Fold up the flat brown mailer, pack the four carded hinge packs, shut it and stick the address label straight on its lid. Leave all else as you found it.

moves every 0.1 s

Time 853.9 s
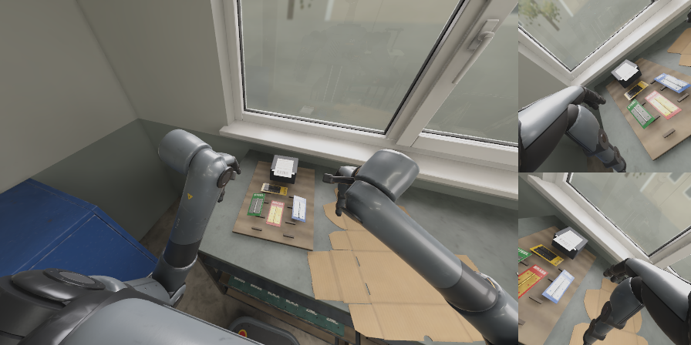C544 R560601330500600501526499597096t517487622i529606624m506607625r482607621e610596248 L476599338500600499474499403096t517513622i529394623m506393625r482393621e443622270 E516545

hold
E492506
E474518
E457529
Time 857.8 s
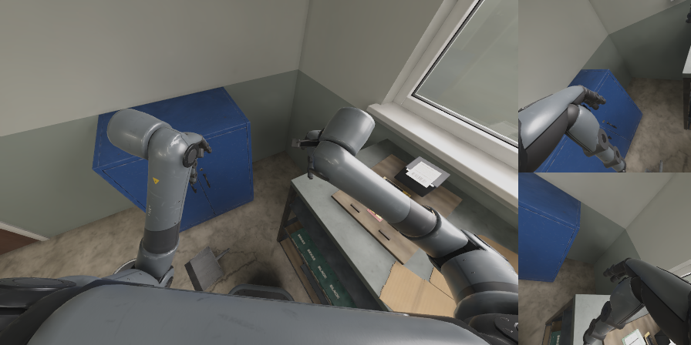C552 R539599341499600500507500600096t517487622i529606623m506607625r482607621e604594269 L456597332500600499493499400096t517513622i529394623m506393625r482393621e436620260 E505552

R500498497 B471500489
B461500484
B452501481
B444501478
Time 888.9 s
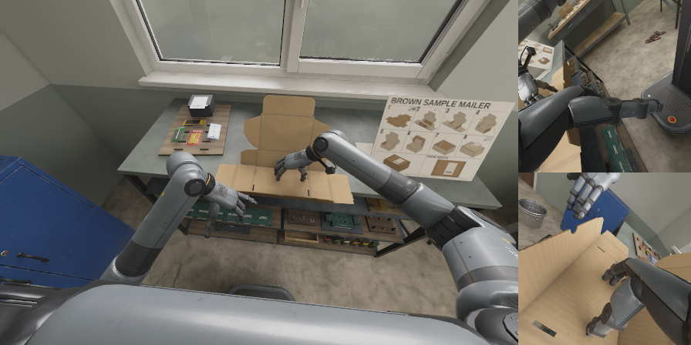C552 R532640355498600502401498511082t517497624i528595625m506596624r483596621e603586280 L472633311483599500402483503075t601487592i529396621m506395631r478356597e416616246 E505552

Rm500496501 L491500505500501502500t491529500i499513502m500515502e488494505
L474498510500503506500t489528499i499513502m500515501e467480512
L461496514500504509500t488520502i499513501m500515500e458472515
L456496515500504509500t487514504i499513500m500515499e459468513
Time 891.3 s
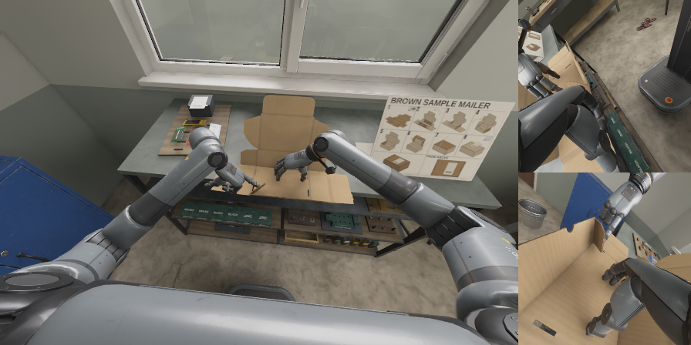C552 R532640355498600502401498510082t517497624i528595625m506597625r483596621e603586280 L471634334470595503405470510042t520530614i523470594m506473598r478351591e411605273 E505552

L456498507i500500496m500500496r500498497
L453499506500498500500i500500496m500500496r500500501
L453495518500494501500i500500496m500500496r500501502
L464494536499492501500i500500496m500500496r500503504
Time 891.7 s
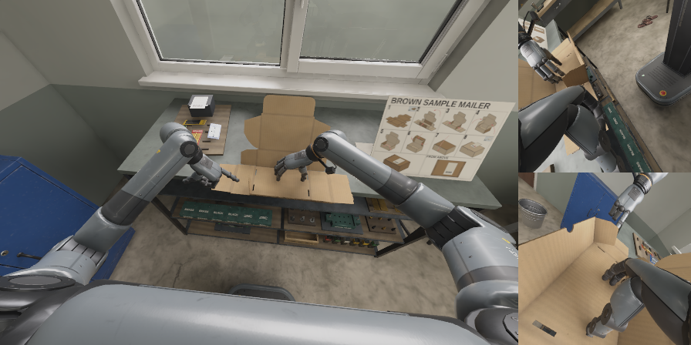C552 R532640355498600502401498511082t517497623i528595625m506596624r483596621e604586280 L451632339469595501405469505042t520530614i523470589m506473593r478351592e403602268 E505552

L481497551499492501500i500500496m500500496r500504504
L497501558500492500500i500500496m500500496r500501501
L507504560500492500500i500500496m500500496r500498497
Rm500495501 L515507551500493501500i500499496m500499496
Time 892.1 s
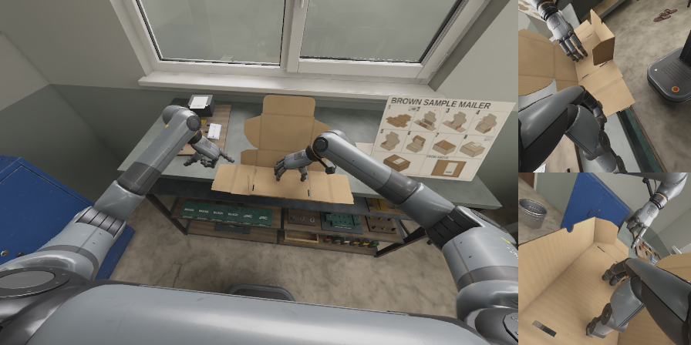C552 R532640355498600502401498511082t517497623i528595625m506596624r483596621e604586280 L450632361470595496405470494042t520530614i523470584m506473588r478356597e409597283 E505552

L523511536501495501500i500499497m500499496
L530515519i500499497m500499496
L534517504501499500500i500499497m500499496
L531511490501498500500i500499497m500499496r500496495
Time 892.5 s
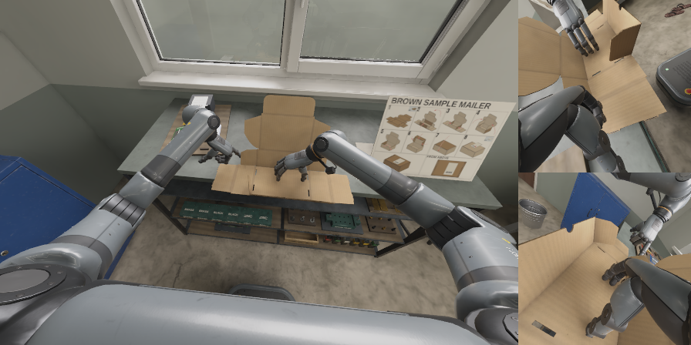C552 R532640355498600502401498511082t517497623i528595625m506596624r483596621e604586279 L461638367470595495405469489044t520530614i523468580m506472583r478356598e418596291 E505552

Rt499511501 L518499479501496501500i500499497m500499496r500496495
L512490473500494500500i500499497m500499496r500496495e494513481
Rm500495501 L514487471500492500500i500499497m500499496r500496495e497514481
L521489474500490500500i500499497m500498496r500497495e501512485
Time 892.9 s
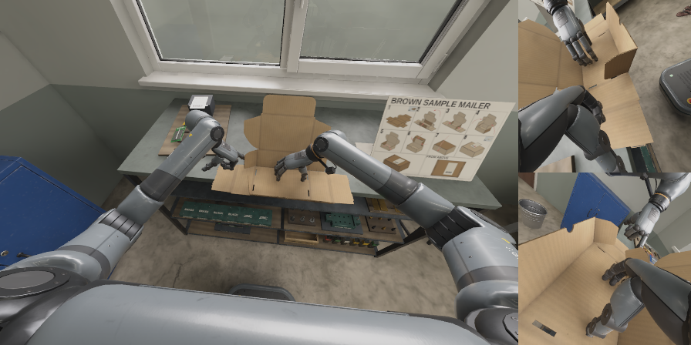C552 R532640355498600502401498510082t517497623i528595625m506596624r483596621e604586280 L467633355470595493407469478045t520530614i524467576m506470578r478353593e417602284 E505552

L528493478499489500500i500498497m500498497r500497495
Rt499511501 L533498483499490500500i500498497m500498497
L536503488499490500500i500498497m500498497
L534507496499492500500i500498497m500498497
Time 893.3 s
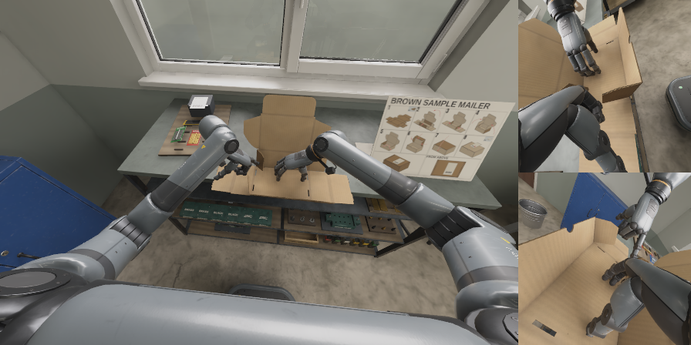C552 R532640355498600502401498511082t517497623i528595625m506596624r483596621e603586280 L479632348471595488412469465047t520530614i524465573m506468574r478353594e421606281 E505552

L529511505500496500500i500498497m500498497
Rm500495501 L520511509i500498497m500498497
L509506507500500500500i500498497m500498497r500496495
Rt500511502 L494499502500501500500i500498497m500498497
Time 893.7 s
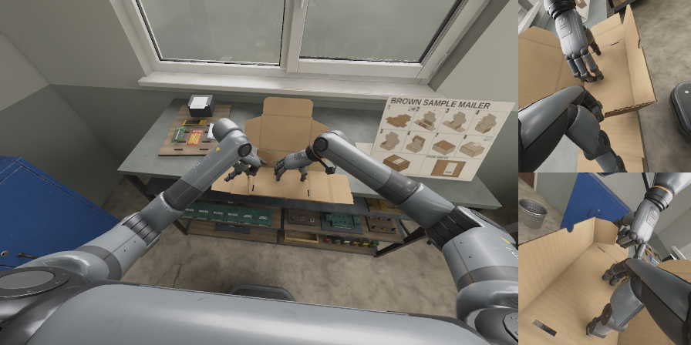C552 R532640355498600502401498511082t517497623i528595625m506596625r483596621e603586279 L487635350471595487413469462050t520530614i524462568m506465570r478351591e426606284 E505552

L477492497500503499500i500498497m500498497r500497495
L464491500500507499500i500498498m500497497r500500499
L460496510499511500500i500497498r501505506
L461496518499512501500i500497498m500497498r501507510
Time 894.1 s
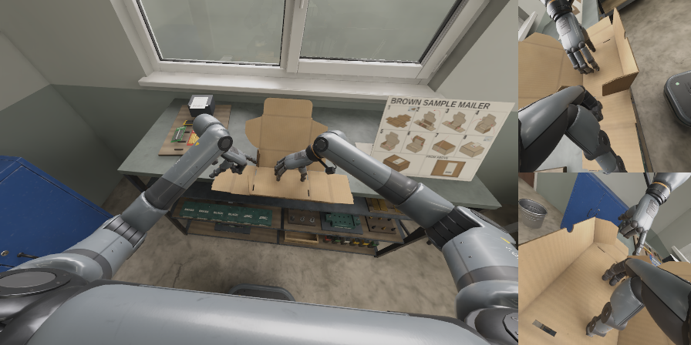C552 R532640355498600502401498511082t517497624i528595625m506596625r483596621e604586280 L473632351471595491409469472053t520530614i525459565m506462567r478352592e419605281 E505552

L466490518499511501500m500497498r501505508
L477480512499511500500m500498498r500503504
L492469507499511499500r500501501
Rt499510501 L512465506500510497500r500500499e498482520
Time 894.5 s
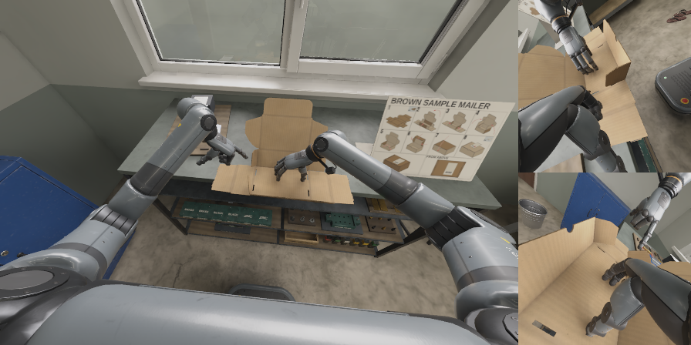C552 R532640355498600502401498510082t517497624i528595625m506596625r483596621e604586280 L465621355471596496405471488055t520530614i525458564m506460565r478356598e414599285 E505552

L533468510500511495500r500499499e509481527
L546472514499512495500
L551474515499512495500
L540480512500510495500
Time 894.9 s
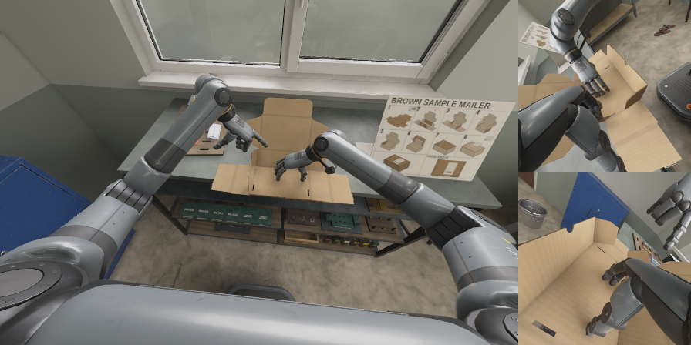C552 R532640355498600502401498511082t517497624i528595625m506596625r483596621e604586279 L482610359477597500403477503055t520530614i525458564m506460565r478355597e422591298 E505552

L519491507
Rt499509501
Rt499509500
hold
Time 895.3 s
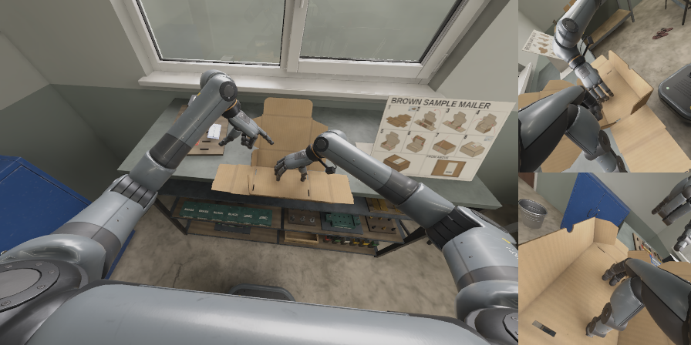C552 R532640355498600502401498511082t517497623i528595625m506596625r483596621e604586280 L487607360480598501402480507055t520530614i525458564m506460565r478355597e425589300 E505552

Rt499509501
Rm500496501
L501502503
hold
L501502503
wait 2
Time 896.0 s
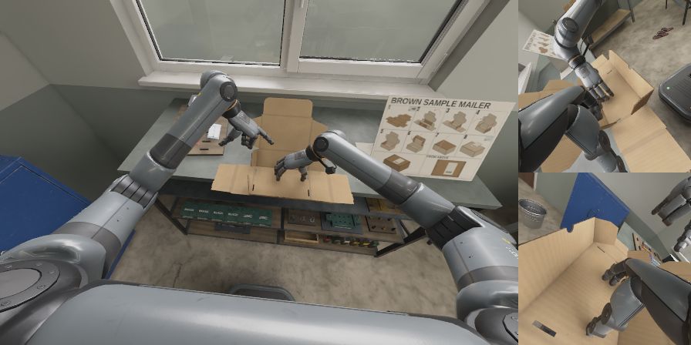C552 R532640355498600502401498511082t517497624i528595625m506596625r483596621e603586280 L487607360480598501402480507055t520530614i525458564m506460565r478355597e425589300 E505552

Rm500496500 Li500502504m500500501
Lt499497502i499505525m500502511r500503503
Rt500510501 Lt498490505i500487551m500489540r501511511
Rm500497501 Lt498486507i503449556m500458556r502518515
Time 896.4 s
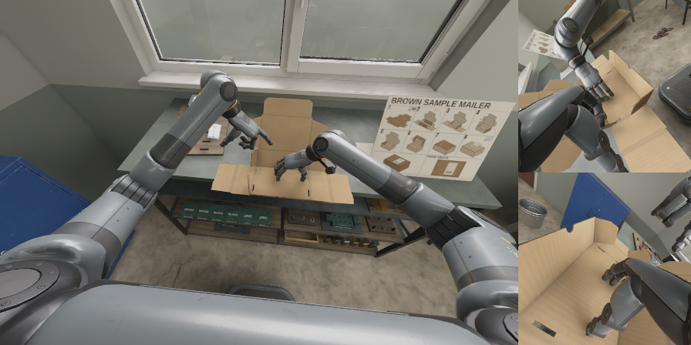C552 R532640355498600502401498511082t517497624i528595625m506596624r483596621e604586280 L487608360480598501402480507049t518524617i524458602m506460589r479361603e425589300 E505552

Lt498487506i505438537m500435547r503526518
Li505449510m500443523r503526514
Lm500468504r502519509
Li501490497m500487499r501511504
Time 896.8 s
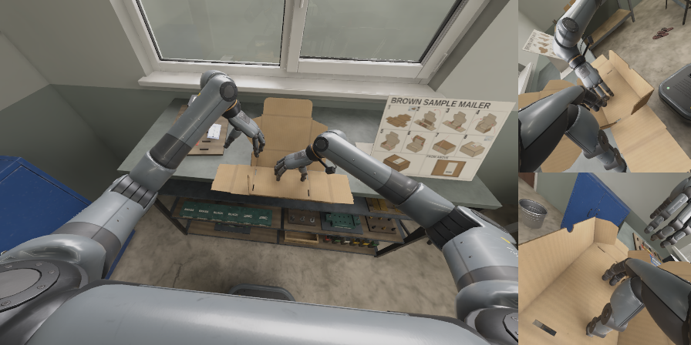C552 R532640355498600502401498510082t517497624i528595625m506596624r483596621e603586280 L487607360480598501402480507096t517514622i528401626m506397625r482390620e425589300 E505552

Lm500495499
hold
hold
hold
Rm500496501 Lt499486502i500498499r501506501
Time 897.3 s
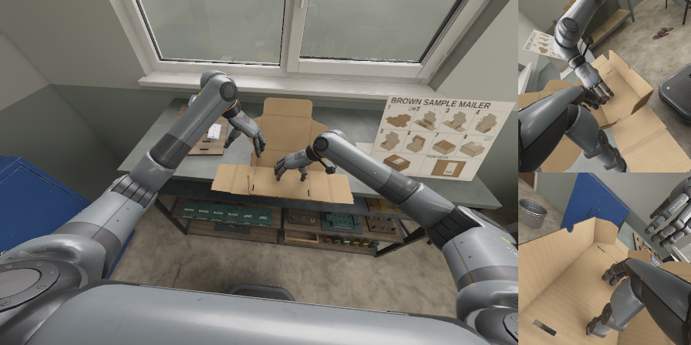C552 R532640355498600502401498510082t517497624i528595625m506596625r483596621e603586280 L487607360480598501402480507096t517513622i529395624m506393624r482393621e425589300 E505552

Lt498481503i499507502r501508501
Lt499481502i499506502r501508501
Lt501482500i500503501r501506500
Lr501506500
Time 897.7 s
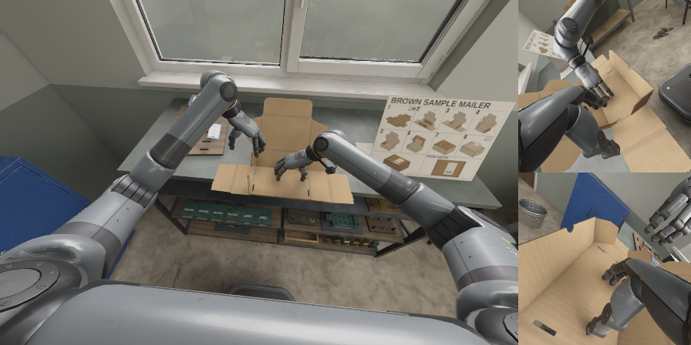C552 R532640355498600502401498510082t517497624i528595625m506596625r483596621e603586280 L487607360480598501402480507076t516490624i528401626m506393624r483402622e425589300 E505552

Li500500499
Li500501500r500505499
Li500503501
Li499508501
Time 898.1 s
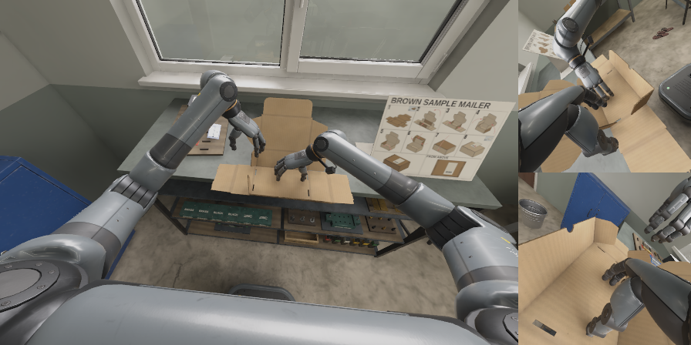C552 R532640355498600502401498510082t517497624i528595625m506596625r483596621e603586280 L487607360480598501402480507071t517485624i528402626m506393624r483408621e425589300 E505552

Li499506501
Li500502500
Li500503500
Rt499509501 L502503504498500500500
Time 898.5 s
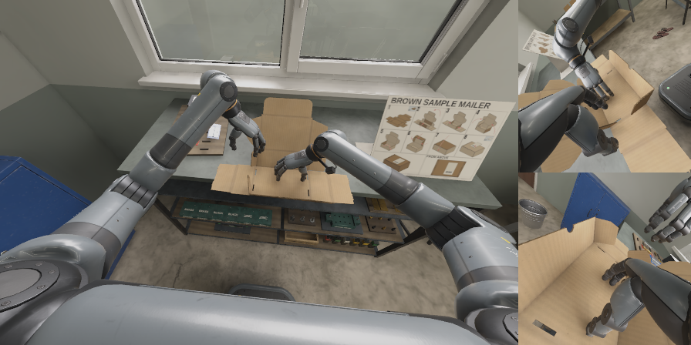C552 R532640355498600502401498510082t517497624i528595625m506596625r483596621e603586280 L487608360480598501402480507068t517485624i528409627m506393624r483408621e425589300 E505552

L508509510489503501500
L514516517479505502500i500503500e528472526
L516520520476505502500i500503500e537466528
Rt500509501 L514521518480504502500i500503500e540467523
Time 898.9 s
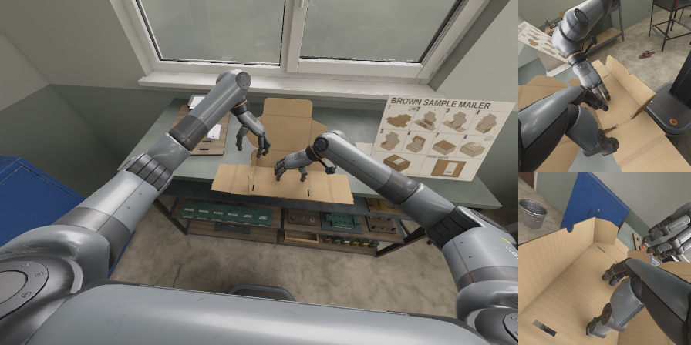C552 R532640355498600502401498511082t517497623i528595625m506596625r483596621e603586279 L491613365477595478403481518066t517485624i527413627m506393624r483408621e436580309 E505552

L510524511487503501500i500503499e530477514
L504525507493501500500i500503499
L500528504i500503499
L500529503i500504499
